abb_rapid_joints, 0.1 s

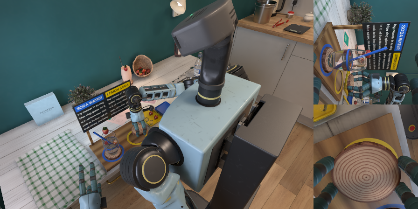R joints 50 18 -66 97 -127 102 94, 424 -30 78, -1 -1 -100, -89 46 1, 72, tips 19 -43 131, 19 45 131, -19 45 131, -19 -43 131. L joints -42 -10 46 128 109 -72 89, 312 310 166, 86 -51 -7, 3 -8 100, 112, tips 19 66 131, 19 -66 131, -19 -66 131, -19 66 131. Torso joints 710. Base. Camera -126 384 823, 53 -54 -65, -73 -68 -4
T_ROB_R: MoveAbsJ [50.0,18.1,-65.9,96.6,-126.7,102.1,93.6], vmax, fine, tool0;
T_ROB_R: g_MoveTo 71.5;
T_ROB_R: Set_thumb [18.7,-43.2,130.9];
T_ROB_R: Set_index [18.6,44.6,131.2];
T_ROB_R: Set_middle [-18.6,44.5,131.1];
T_ROB_R: Set_ring [-18.6,-43.2,131.0];
T_ROB_L: MoveAbsJ [-42.1,-9.8,46.3,128.4,108.9,-72.3,89.5], vmax, fine, tool0;
T_ROB_L: g_MoveTo 111.7;
T_ROB_L: Set_thumb [18.6,66.1,131.1];
T_ROB_L: Set_index [18.6,-66.1,131.0];
T_ROB_L: Set_middle [-18.6,-66.1,131.0];
T_ROB_L: Set_ring [-18.6,66.1,131.0];
Set_torso [709.5];
Set_base [0.0,0.0,0.0];

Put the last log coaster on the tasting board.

T_ROB_R: MoveAbsJ [49.8,14.6,-67.9,91.1,-128.8,98.4,91.9], vmax, fine, tool0;
T_ROB_R: g_MoveTo 56.9;
T_ROB_R: Set_thumb [18.5,-32.8,130.0];
T_ROB_R: Set_index [18.6,27.7,130.3];
T_ROB_R: Set_middle [-18.6,27.5,130.2];
T_ROB_R: Set_ring [-18.6,-26.6,130.0];
T_ROB_L: MoveAbsJ [-42.1,-9.8,46.3,128.4,109.0,-72.4,89.4], vmax, fine, tool0;
Set_base [-0.2,-0.2,0.0];
